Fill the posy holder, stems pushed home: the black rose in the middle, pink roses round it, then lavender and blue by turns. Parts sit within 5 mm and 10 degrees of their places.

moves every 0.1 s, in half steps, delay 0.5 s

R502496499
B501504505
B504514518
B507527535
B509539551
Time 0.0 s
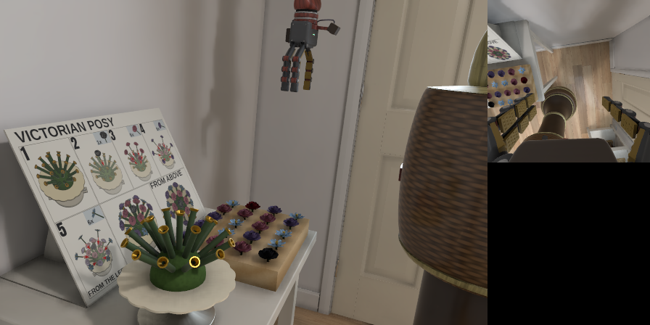C515 R541519524501600499547500588132e588370473

B510548562
B511552567
B511550565
B510545558
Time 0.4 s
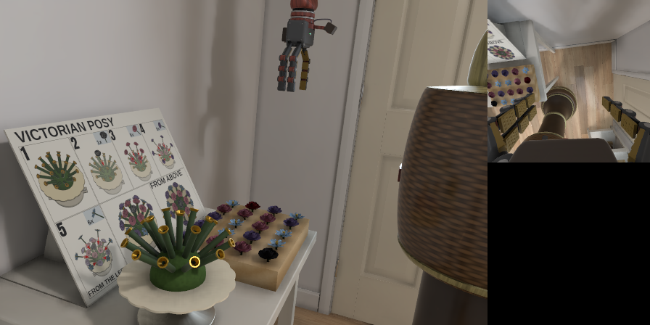C515 R533519516500600499542501591132e582370466

R509498508 B508536547
B506523531
B503510513
hold
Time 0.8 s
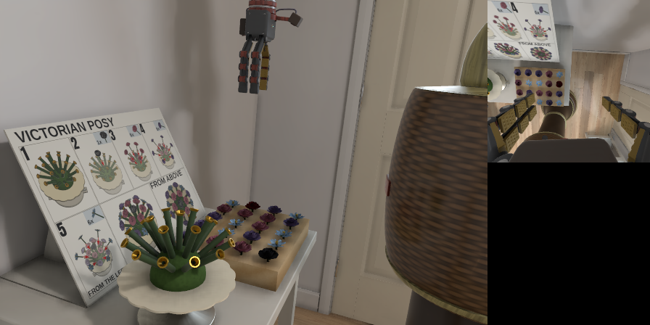C515 R504519476501600500524500597132e563370439

hold
hold
hold
hold
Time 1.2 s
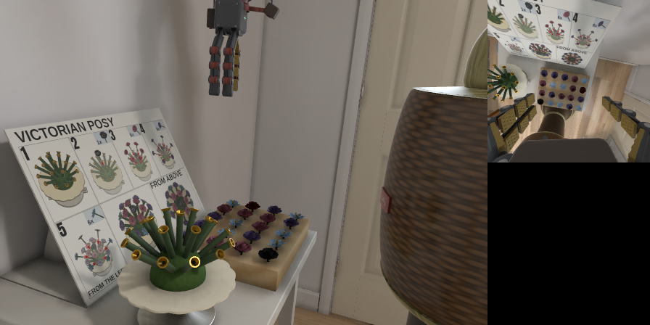C515 R493519455501600500515500599132e555370424

hold
hold
hold
R508492490500504502460
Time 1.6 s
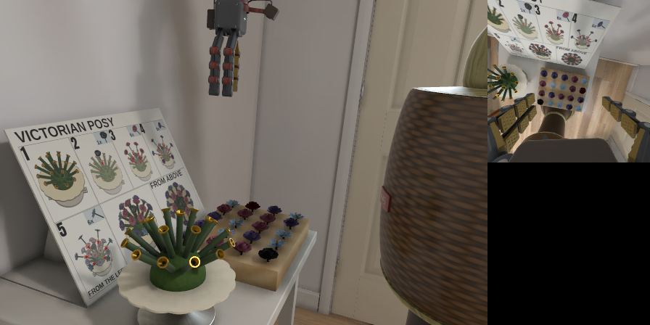C515 R494519457501600499515500599132e555370424

R515486474502510502460
R526478453505518505460
R533472437508524507500
R540470430508528508500
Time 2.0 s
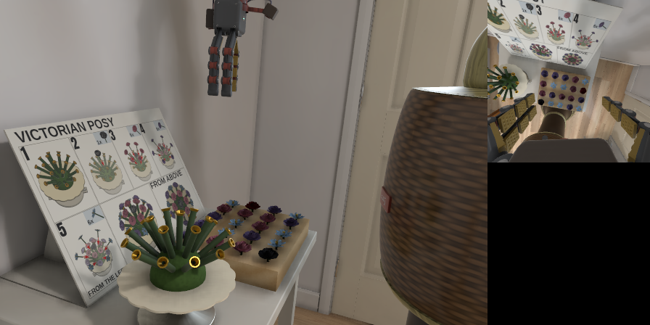C515 R494519456501600500515500599132e555370424

R540470430506532509460
R538474432504534509460
R535476435504532509460
R535476435504532509460
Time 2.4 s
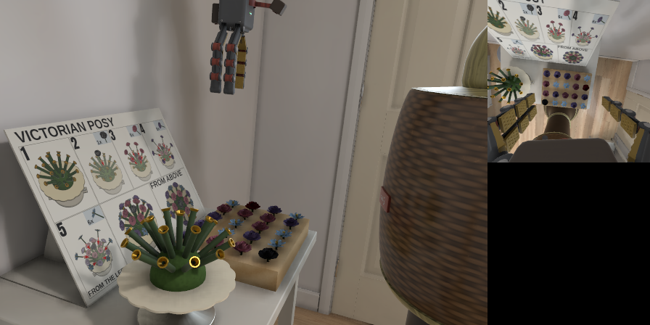C515 R498515448498600504527497596127e562365417

R539478434505532511460
R540482432503532512460
R540484430503532512467
R538492432500530510500
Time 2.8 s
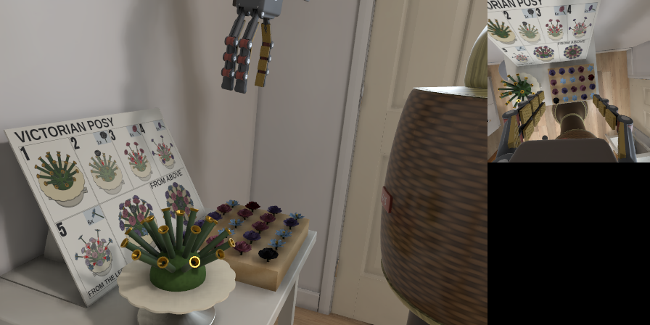C515 R506510433492599511550495587093e574359406

R534500439500526510500
R524506460499518506500
R516510478499510504500
R507508492
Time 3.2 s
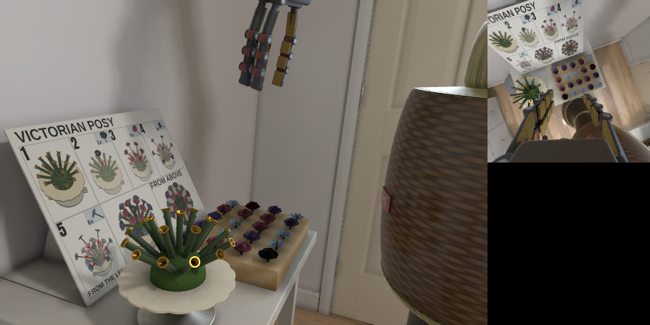C515 R513506418487598518569496572056e589357399

R504502499
hold
hold
hold
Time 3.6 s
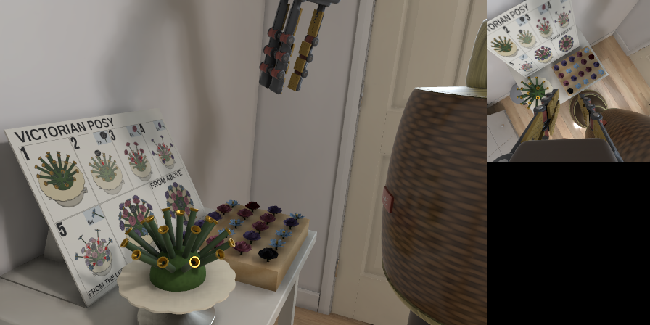C515 R518507409484596521578500562042e595359396

hold
hold
R504496501
hold
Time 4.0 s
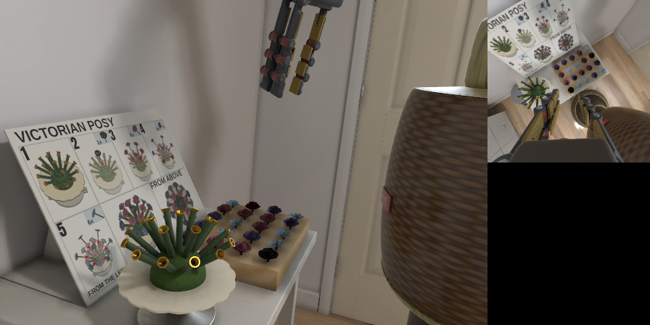C515 R518508408484596521579500562042e595359396

hold
R503496503
hold
hold
R502502502
